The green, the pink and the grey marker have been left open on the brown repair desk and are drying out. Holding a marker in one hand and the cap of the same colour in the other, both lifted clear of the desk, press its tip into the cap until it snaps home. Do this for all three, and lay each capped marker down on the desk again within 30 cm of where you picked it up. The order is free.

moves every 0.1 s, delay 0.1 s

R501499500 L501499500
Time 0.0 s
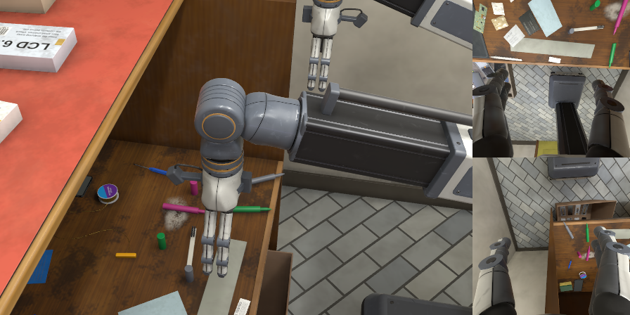C543 R546665495500600500482500402126t500425646i512574647m488574647e569610488 L496670386500600500519500598126t500575645i512426647m488426647e521614384

R501501500 L501501500
R501507500e500508500 L501507500e500508500
R501515500e500516500 L501514500e500516500
R501522499e500523500 L501521500e500522500
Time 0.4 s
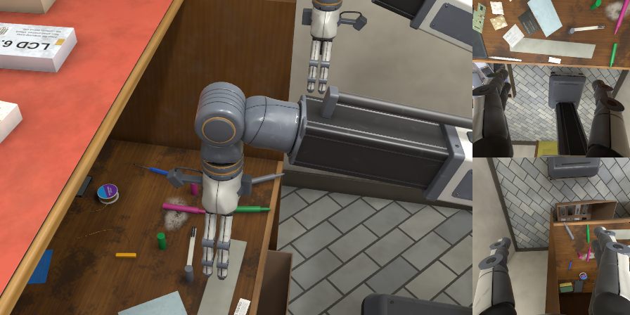C543 R546669495500600499482500402126t500425646i512574647m488574647e569614488 L496674386500600500519500598126t500575645i512426647m488426647e521618384

R501523499e501523500 L501523500e500523500
R501517500e500518500 L501518499e500519500
R501515500e500517500 L501516499e500517500
R501517500e500518500 L501516500e500518500
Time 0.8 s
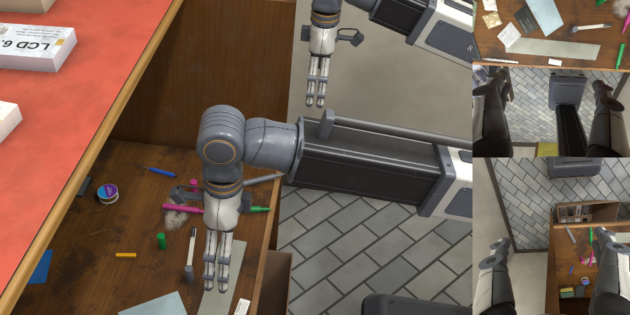C543 R546677495500600499482500402126t500425646i512574647m488574647e570623488 L496683386500600500519500598126t500575645i512426647m488426647e521627384

R501516500e500518500 L501516500e500518500
R501517500e500519500 L501518500e500519500
R501519500e500520500 L501519500e500520500
R500516500e500518500 L500516500e500517500
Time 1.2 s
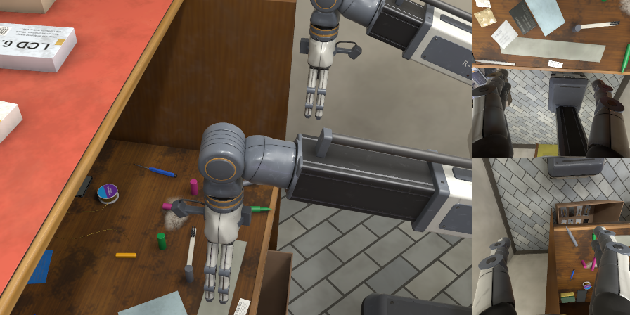C543 R546686495500600499482500402126t500425646i512574647m488574647e570631488 L496691386500600500519500598126t500575645i512426647m488426647e521635384

R500513500e499515500 L500512500e500515500
R501508500 L501507500
hold
hold
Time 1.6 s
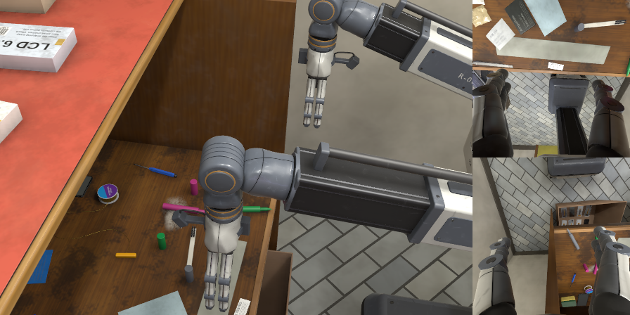C543 R546690495500600500482500402126t500425646i512574647m488574647e569635488 L496695386500600500519500598126t500575645i512426647m488426647e521639384

hold
hold
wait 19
R498505493500498500500t500508500i500492500m500492500 L499505502500504500500t500492500i500509500m500509500
R495514485500495500500t500512500i500488500m500488500 L496513504500509500500t500488500i500512500m500512500
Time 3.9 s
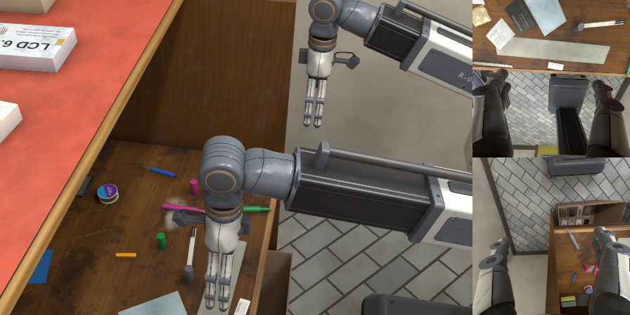C543 R546690495500600499482500402126t500425646i512573647m488573647e569636487 L496695386500600500519500598126t500575646i512426647m488426647e521640384

R490525476500491500500t500511500i500489500m500489500 L491523508500515500500t500489500i500511500m500511500
R486533471500488501500t500508499i500490499m500490499 L488532512500520501500t500492500i500511500m500511500
R481538470500487501500t500507500i500489500m500489500 L487538514500524501500t500493500i500511500m500511500
R476540474500486500500t500506500i500489500m500489500 L486539514500526500500t500494500i500511500m500511500
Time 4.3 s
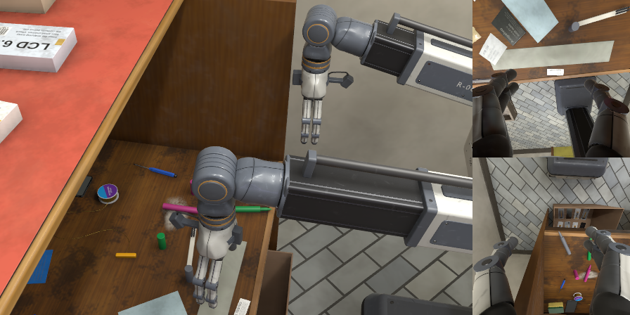C543 R541702484500600500496500400101t500440646i512558647m488558647e564647478 L492707390500600500543500590101t500561646i512442647m488442647e516651388

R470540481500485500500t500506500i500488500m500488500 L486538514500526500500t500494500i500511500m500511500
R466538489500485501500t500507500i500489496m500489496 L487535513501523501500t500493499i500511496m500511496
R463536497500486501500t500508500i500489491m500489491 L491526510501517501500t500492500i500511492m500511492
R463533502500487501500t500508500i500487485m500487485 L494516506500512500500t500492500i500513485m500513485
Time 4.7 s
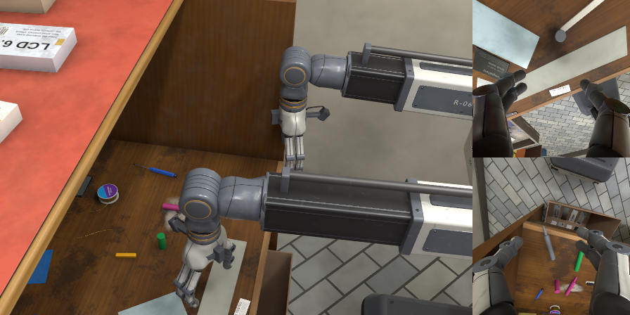C543 R528720477501600500518500402078t500448646i512543645m488543645e550661474 L486723396500600500572500570078t500552646i512457645m488457645e511663393

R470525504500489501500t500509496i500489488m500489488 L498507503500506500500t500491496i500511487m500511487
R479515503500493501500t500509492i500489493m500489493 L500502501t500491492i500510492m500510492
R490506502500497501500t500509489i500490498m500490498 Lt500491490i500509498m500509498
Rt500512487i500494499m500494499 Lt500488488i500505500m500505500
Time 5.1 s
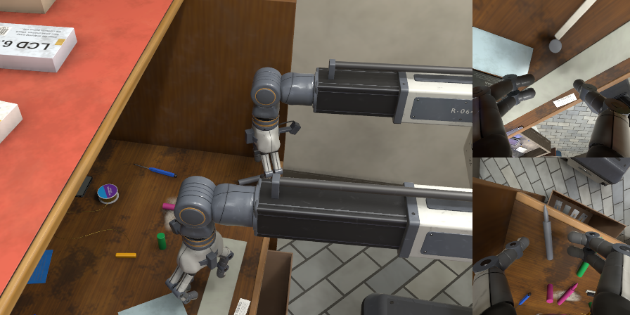C543 R516730478500600500531500405051t500460640i512528631m488528631e541667475 L485727397500600500577500564052t500541640i512472631m488472631e510665393

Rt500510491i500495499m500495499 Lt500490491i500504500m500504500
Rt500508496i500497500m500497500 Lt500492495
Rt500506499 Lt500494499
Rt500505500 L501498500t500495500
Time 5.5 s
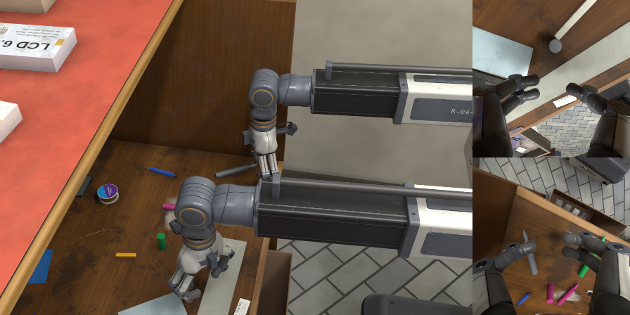C543 R516730478500600500531500405033t500472630i512522631m488522631e541667475 L485727397500600500577500564035t500528630i512476631m488476631e510665393

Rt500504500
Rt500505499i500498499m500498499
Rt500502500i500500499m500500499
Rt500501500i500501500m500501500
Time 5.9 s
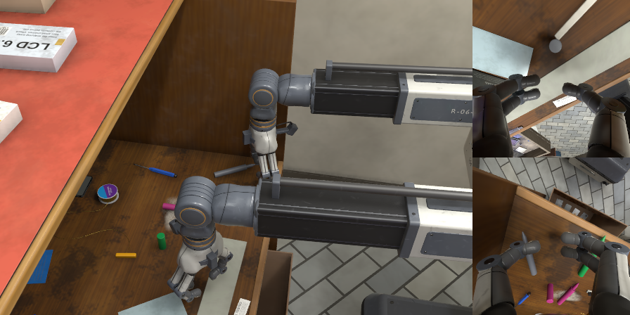C543 R516730478500600500531500405025t500478629i512520630m488520630e541667475 L485727397500600500577500564030t500524630i512477631m488477631e510665393

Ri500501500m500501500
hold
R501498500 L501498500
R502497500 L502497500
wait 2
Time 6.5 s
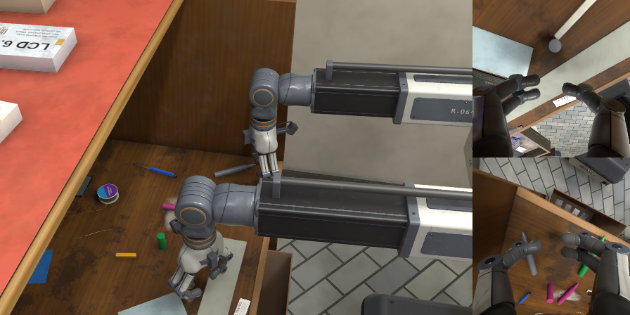C543 R516730478500600500531500405026t500478629i512521630m488521630e541667475 L485726397500600500577500564030t500524630i512477631m488477631e510665393

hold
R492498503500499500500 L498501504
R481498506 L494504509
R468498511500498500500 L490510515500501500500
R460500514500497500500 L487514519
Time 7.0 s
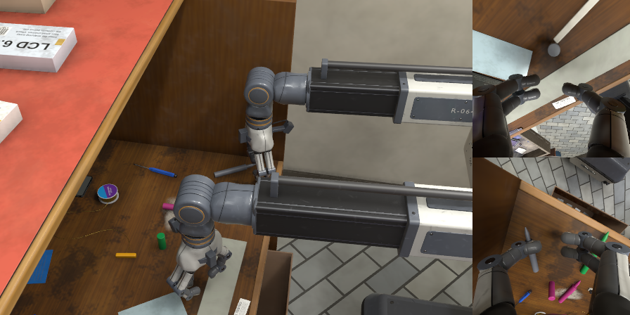C543 R510729480500600500532500405026t500478629i512521630m488521630e533667477 L483728400500600500577500564030t500524630i512477631m488477631e507667396

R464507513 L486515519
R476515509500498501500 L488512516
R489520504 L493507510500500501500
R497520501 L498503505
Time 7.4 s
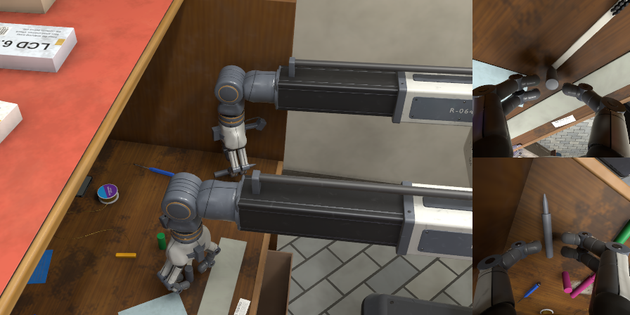C543 R497734485500600500536500407026t500478629i512521630m488521630e522672481 L477734407500600500577500563030t500524630i512477631m488477631e502672402

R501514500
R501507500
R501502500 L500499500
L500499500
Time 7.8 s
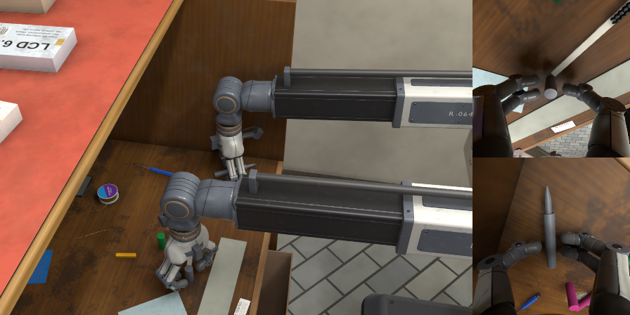C543 R496740485500600500536500407026t500478629i512521630m488521630e522676481 L477735408500600500577500563030t500524630i512477631m488477631e502672403

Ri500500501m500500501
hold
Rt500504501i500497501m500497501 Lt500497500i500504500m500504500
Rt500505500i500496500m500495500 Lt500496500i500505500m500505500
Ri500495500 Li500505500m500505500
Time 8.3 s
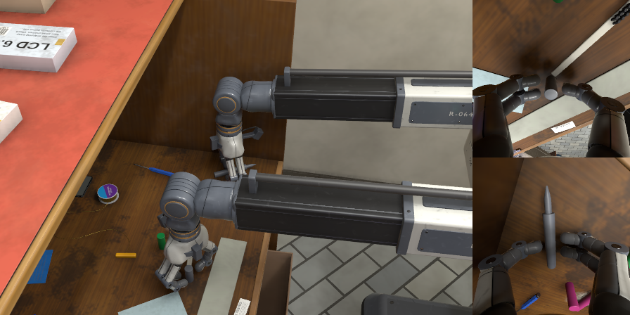C543 R496740485500600500536500407021t500481630i512519630m488519630e522675481 L477735408500600500577500563025t500522630i512480631m488480631e502672403

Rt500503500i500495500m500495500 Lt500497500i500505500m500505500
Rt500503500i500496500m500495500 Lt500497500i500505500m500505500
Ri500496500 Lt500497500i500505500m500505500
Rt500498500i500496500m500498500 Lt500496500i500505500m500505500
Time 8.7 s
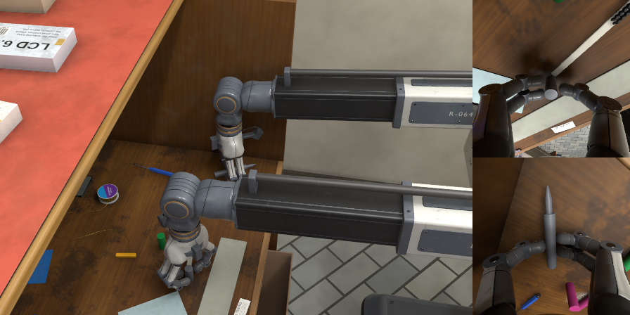C543 R496740485500600500536500407013t500484629i512514630m488514630e522676481 L477735408500600500577500563016t500518630i512485631m488485631e502672403

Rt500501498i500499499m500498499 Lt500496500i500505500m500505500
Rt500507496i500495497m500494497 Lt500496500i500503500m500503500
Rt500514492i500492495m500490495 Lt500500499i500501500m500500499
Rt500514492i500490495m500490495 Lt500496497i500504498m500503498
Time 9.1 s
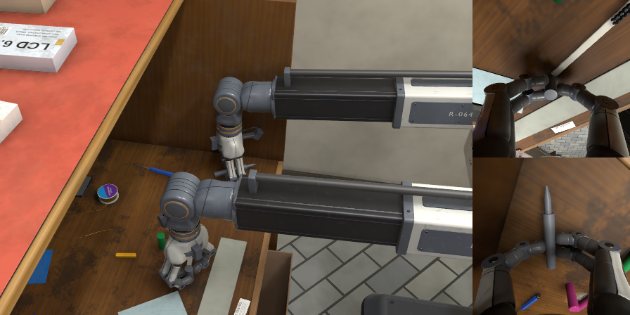C543 R496740485500600500536500407010t500485628i512513629m488512629e522676481 L477735408500600500577500563010t500515630i512488631m488489631e502672403

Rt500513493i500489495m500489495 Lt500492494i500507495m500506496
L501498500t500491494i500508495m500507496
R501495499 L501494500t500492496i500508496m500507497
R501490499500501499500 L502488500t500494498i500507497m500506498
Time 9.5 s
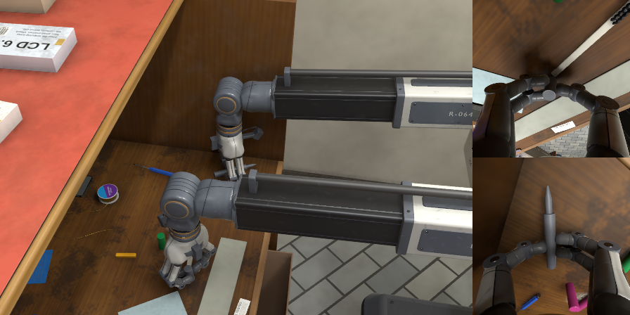C543 R497740485500600500536500407009t500485628i512512629m488512630e522675481 L477734408500600500577500563007t500514629i512489630m488490630e502672403

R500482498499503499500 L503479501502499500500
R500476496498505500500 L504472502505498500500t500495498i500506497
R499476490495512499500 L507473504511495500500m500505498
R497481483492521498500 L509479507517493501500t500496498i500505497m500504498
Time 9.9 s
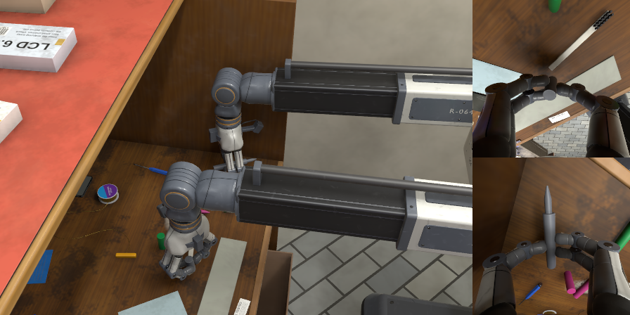C543 R496731482501600496526496404009t500485628i512512629m488512630e521668481 L478725409499600508575495566007t500514629i512490631m488490631e504664399

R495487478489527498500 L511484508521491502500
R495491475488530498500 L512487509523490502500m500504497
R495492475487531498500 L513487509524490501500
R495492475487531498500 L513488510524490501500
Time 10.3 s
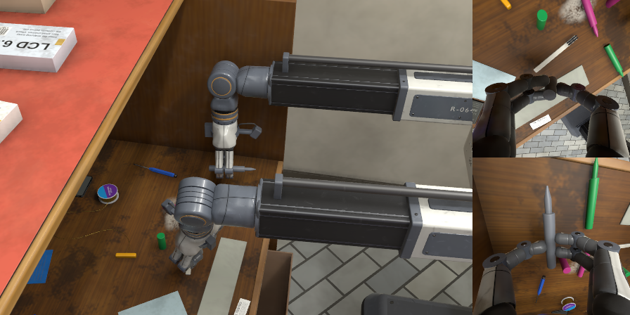C543 R494727472499598480484480403009t500485628i512512629m488512630e520666481 L483719414494592539566474571007t500514629i512490631m488490630e512663387

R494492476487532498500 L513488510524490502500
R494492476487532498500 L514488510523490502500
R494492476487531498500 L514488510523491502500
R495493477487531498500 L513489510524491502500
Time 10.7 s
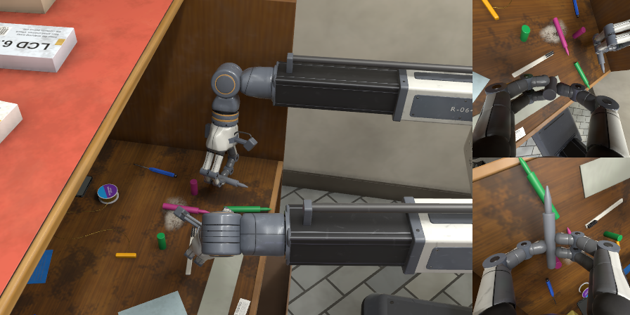C543 R491724461489593464442465426009t500485628i512512629m488512630e523666480 L488713419484573566556452567007t500514629i512490631m488490630e524668378

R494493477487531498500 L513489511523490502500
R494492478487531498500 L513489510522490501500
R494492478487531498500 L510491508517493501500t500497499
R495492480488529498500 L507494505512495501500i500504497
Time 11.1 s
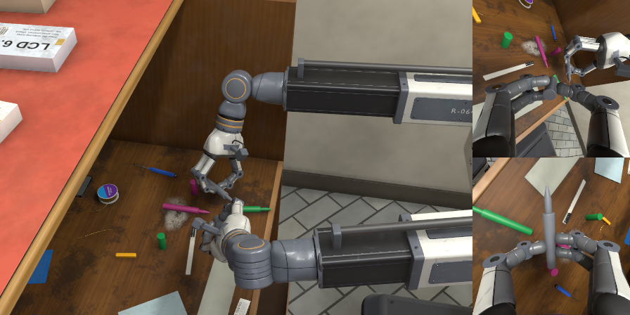C543 R487721451474586456415458468009t500485628i512512629m488512630e529667475 L493709424472550582549434557007t500514629i512490631m488491630e535676374

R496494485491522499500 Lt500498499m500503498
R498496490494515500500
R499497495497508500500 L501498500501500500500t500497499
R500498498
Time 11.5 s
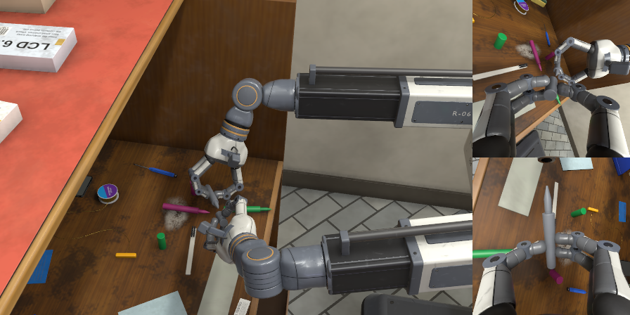C543 R486720446464582455410457493009t500485628i512512629m488512630e533668472 L493708424470545584548431554008t500515629i512490630m488491630e537678373

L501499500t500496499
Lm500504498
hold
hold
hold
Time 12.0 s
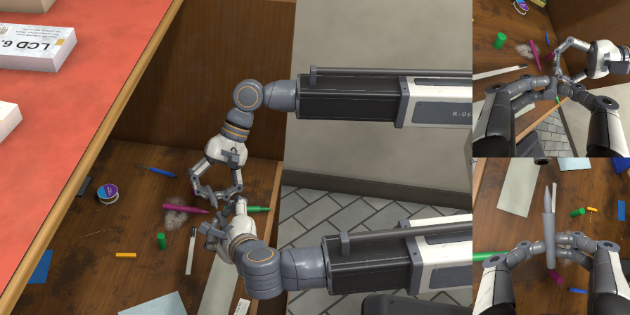C543 R486720446464582455410457493009t500485628i512512629m488512630e533668471 L493708424470545584548431554007t500515630i512490631m488491630e537678373

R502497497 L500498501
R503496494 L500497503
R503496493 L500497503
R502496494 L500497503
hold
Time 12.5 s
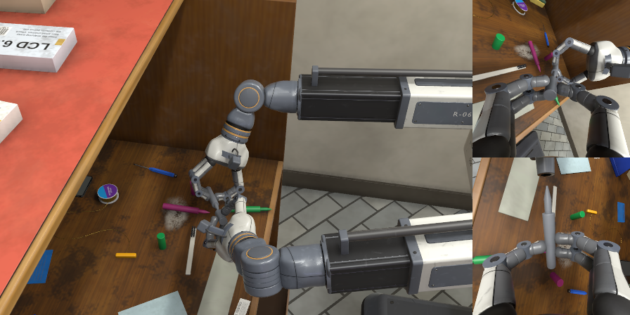C543 R486719444464582455410457493009t500485628i512512629m488512630e533667469 L493708425470545584548431554007t500515630i512490631m488491630e536677374

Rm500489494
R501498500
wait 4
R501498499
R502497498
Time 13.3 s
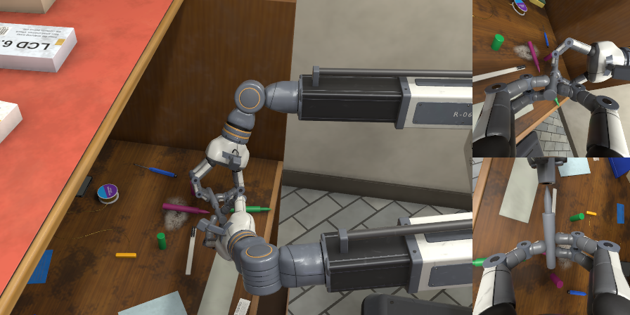C543 R486718443464582455410457493009t500485628i512512629m488512630e534667469 L493708426470545584548431554007t500515630i512490631m488491630e536677374

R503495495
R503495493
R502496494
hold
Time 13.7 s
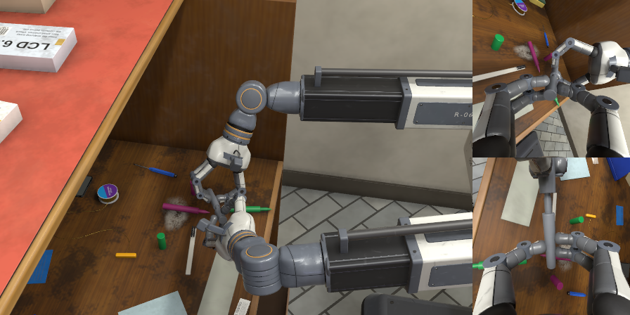C543 R487717441464582456410457493009t500485628i512512629m488512630e534666467 L493708426470545584548431554007t500515630i512490631m488491630e536677374

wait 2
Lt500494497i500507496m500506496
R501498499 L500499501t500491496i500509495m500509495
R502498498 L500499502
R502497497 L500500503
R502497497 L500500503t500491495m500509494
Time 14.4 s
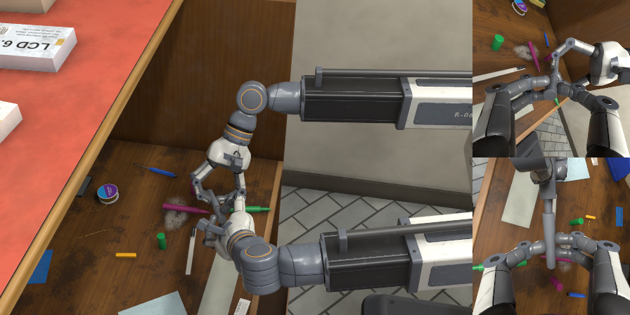C543 R487717441464582455410457493009t500485628i512512629m488512630e534666467 L492708426470545584548431554007t500515630i512490631m488491630e536677375

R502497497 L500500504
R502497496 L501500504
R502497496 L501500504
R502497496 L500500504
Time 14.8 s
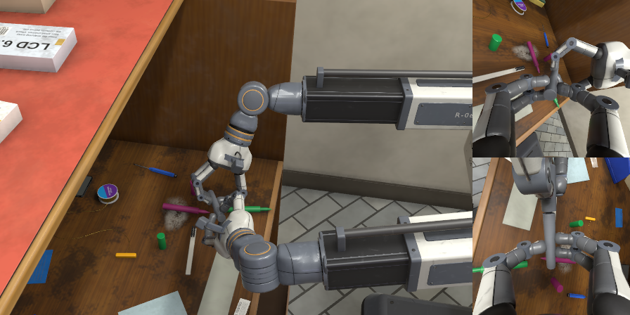C543 R488716439464582456410457493009t500485628i512512629m488512630e535665465 L492709428470545584548431554007t500514629i512490631m488491630e536678376

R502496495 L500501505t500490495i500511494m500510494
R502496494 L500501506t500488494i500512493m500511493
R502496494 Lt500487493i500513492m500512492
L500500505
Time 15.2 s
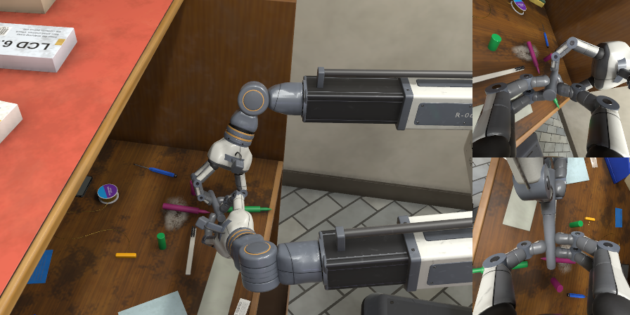C543 R488716439464582456410457494009t500486628i512512630m488512630e535665465 L492709428470545584548431554007t500515629i512490630m488491630e535678376

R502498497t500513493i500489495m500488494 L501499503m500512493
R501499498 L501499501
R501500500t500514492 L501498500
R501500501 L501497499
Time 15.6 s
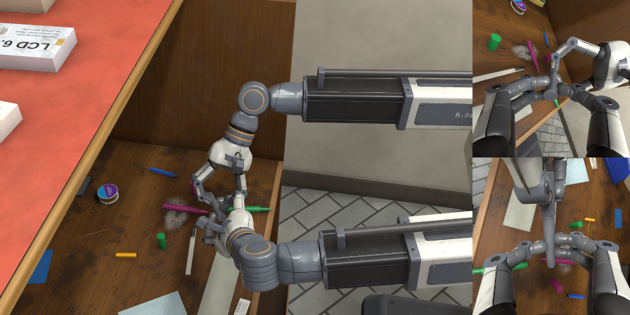C543 R488716439464582455410457493007t500486629i512511629m488511630e535665465 L492709428470545584548431554007t500515629i512490630m488491629e535678376

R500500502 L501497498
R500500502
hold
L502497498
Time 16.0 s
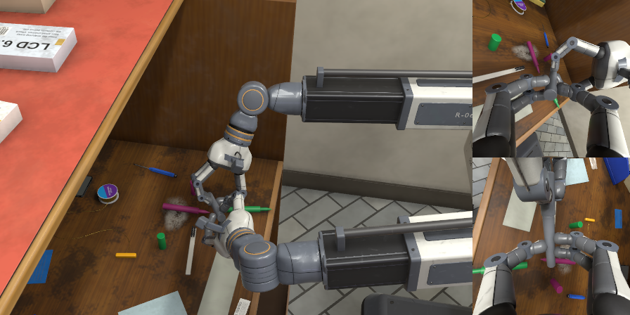C543 R488716439465582455410457493007t500486630i512511630m488511630e535665465 L492709428470545584548431554007t500514629i512490631m488491630e535678376

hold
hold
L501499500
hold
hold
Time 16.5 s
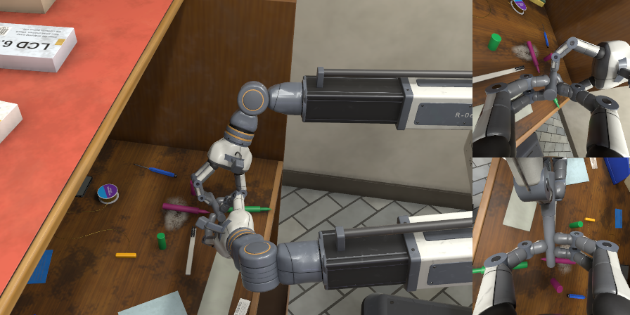C543 R488716439464582455410457493007t500486630i512511630m488511630e535665465 L492709428470545584548431554007t500514629i512490631m488491630e535678376

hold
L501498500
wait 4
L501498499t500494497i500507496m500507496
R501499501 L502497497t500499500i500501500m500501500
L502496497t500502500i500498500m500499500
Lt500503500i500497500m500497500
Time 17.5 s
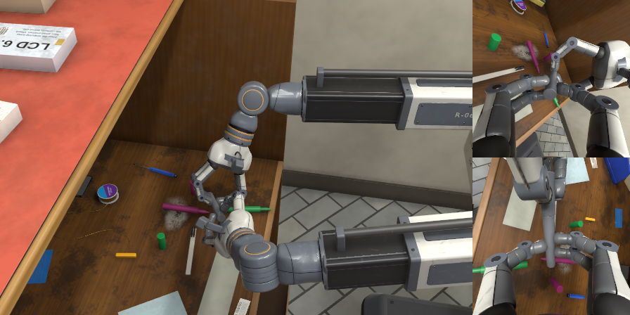C543 R488716439464582455410457493007t500486630i512511630m488511630e535665466 L492709428470545584548431554009t500515630i512488632m488490631e536678376

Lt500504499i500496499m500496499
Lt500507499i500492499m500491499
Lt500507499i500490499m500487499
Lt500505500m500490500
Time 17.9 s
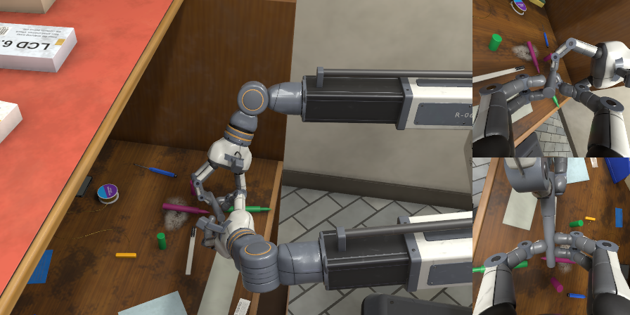C543 R488717439464582455410457493007t500486630i512511630m488511630e535665466 L492708427470545584548431554024t500522629i512481631m488481630e536678376

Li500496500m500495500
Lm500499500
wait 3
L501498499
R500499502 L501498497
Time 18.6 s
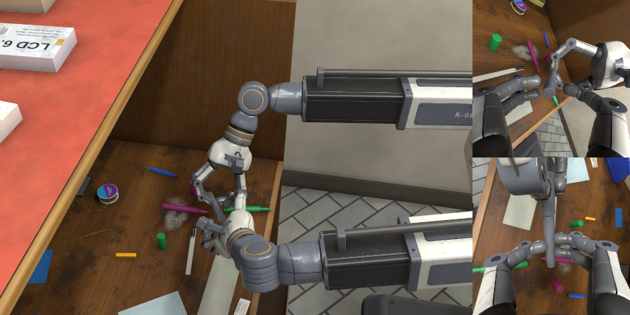C543 R488716439464582456410457493007t500486630i512511630m488511630e535665466 L492708427470545584548431554031t500524629i512477630m488476630e536678376

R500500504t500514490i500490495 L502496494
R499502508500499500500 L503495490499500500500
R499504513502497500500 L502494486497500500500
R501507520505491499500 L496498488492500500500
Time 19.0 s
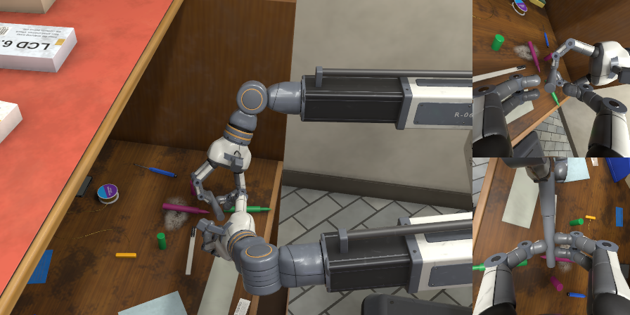C543 R487718442465582455410457492007t500486630i512511630m488511630e534666469 L493707424470546584548431554031t500524629i512477630m488476630e536676373

R505508526510483498500 L488504495486500500500
R508509530515477498500 L481509501481500499500
R510510532518473498500 L478513504478499498500
R511510533519470497500 L476514506477499499500
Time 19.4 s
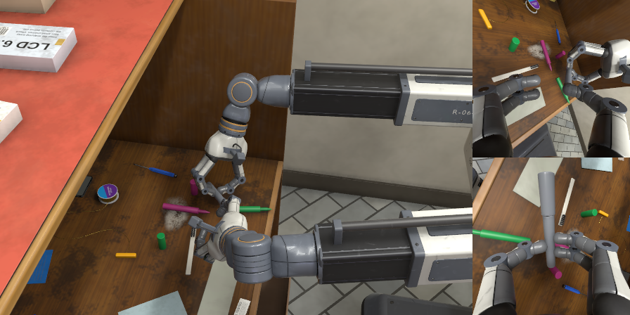C543 R489722453478590462415463462007t500486630i512511630m488511630e527666475 L487711422471563572547444568031t500524629i512477630m488476630e528670379

R511510534519470496500 L475515507477499499500
R512510533519470496500 L475515506476499499500
R512511532519470497500 L476515506476499499500
R511513528517473497500 L476515506477499499500
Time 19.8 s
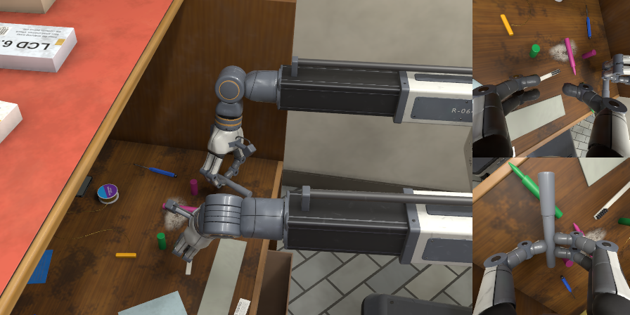C543 R494727468495598482441483421007t500486630i512511630m488511630e523666476 L476718424472585545546470584031t500524629i512477630m488476630e516666394

R509516522514478498500 L476514506477500499500
R506519515510485499500 L480512506480500499500
R504520507505493499500 L486509504485499499500
R501516502 L492505502491499500500
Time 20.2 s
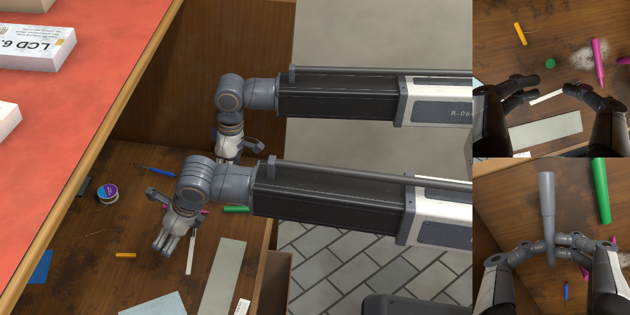C543 R497735477500600499466499406007t500486630i512511630m488511630e523673475 L466725426474595518545496589031t500524629i512477630m488476630e506667410

R501510500
R501503500
L501499500500500500500
hold
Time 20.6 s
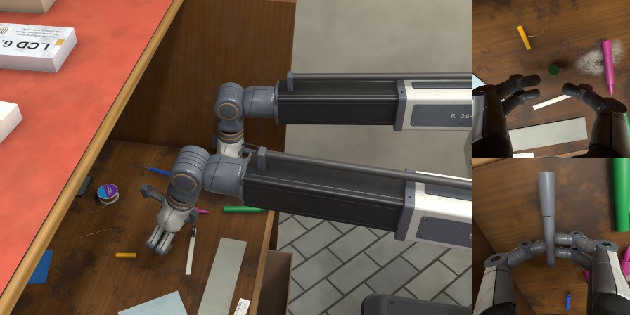C543 R497739478500600500467500406007t500486629i512511630m488511630e522675475 L465726426474596513544500590031t500524629i512477630m488476630e505667412

hold
hold
R501499500
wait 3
R501498500500500500500
hold
hold
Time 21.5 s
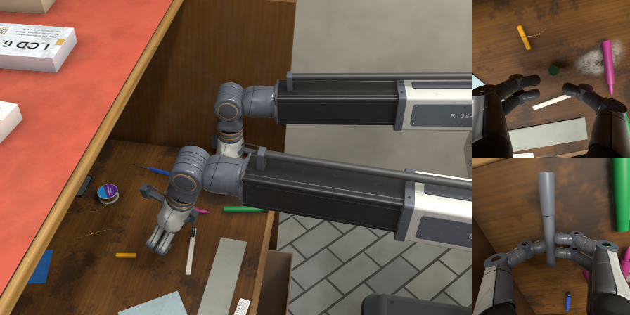C543 R498739478501600500467500406007t500486630i512511630m488511630e522674475 L465726426474596513544500590031t500524629i512477630m488476630e505667412

hold
R501499500t500510493i500493497m500492496
R500501499t500503498i500498499m500497499
R500502499t500499500i500501500m500501500
Rt500498500i500502500m500502500
R501502500t500496500i500504500m500504500
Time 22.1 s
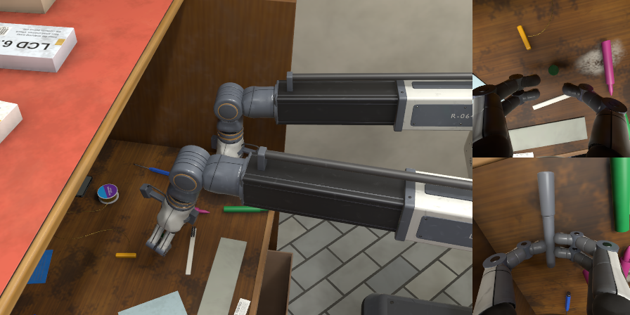C543 R497739478500600500467500406009t500485629i512512630m488511630e522675475 L465726426474596513544500590031t500524629i512477630m488476630e505667412

Rt500495500i500505500m500506500
Rt500492501i500509500m500510500
Rt500495501m500507501
Ri500504501
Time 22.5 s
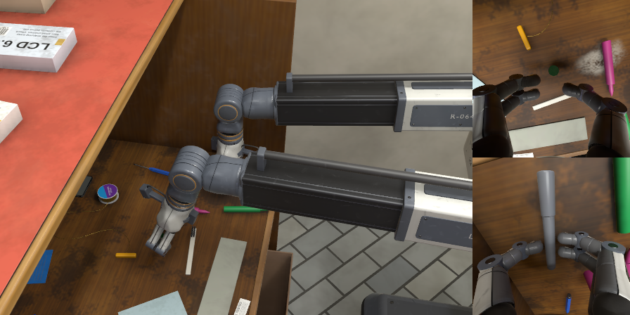C543 R498740478501600500467500406023t500478629i512519630m488519630e522675475 L465726426474596513544500590031t500524629i512477630m488476630e505667412

Rt500501500
Rt500501500
R500499499500500501500
hold
R501497500
R501492499
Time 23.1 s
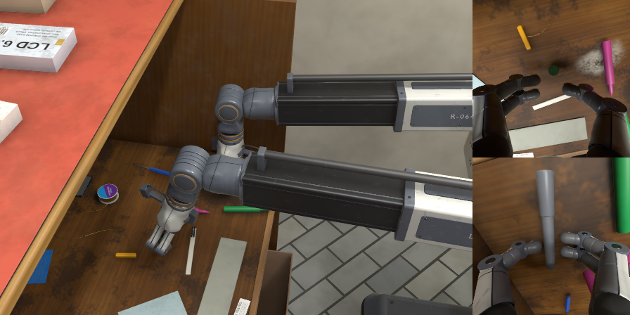C543 R497740477500600500467500406026t500478630i512521631m488521631e523675475 L465726426474596513544500590031t500524629i512477630m488476630e505667412

R502483497500499500500
R503477492500497500500
R508479481500492500500
R511485468500486500500
